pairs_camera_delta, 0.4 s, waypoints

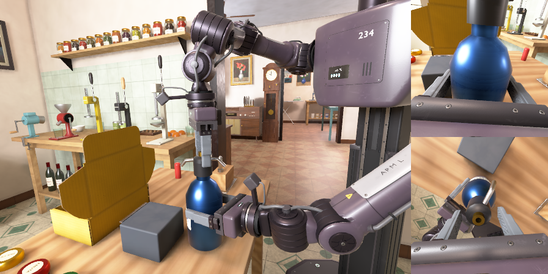R -6 49 499, 4 98 19, -21 -17 96, 64. L -4 173 522, -78 0 62, 61 -17 77, 92. Base. Camera 1126, -4 -98 -19

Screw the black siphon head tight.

R: position x=+0 y=-22 z=-4 rotation rx=-1.6 ry=-46.1 rz=-8.9 | L: position x=+0 y=+0 z=+0 rotation rx=-0.1 ry=+0.0 rz=-0.1 grip=-10
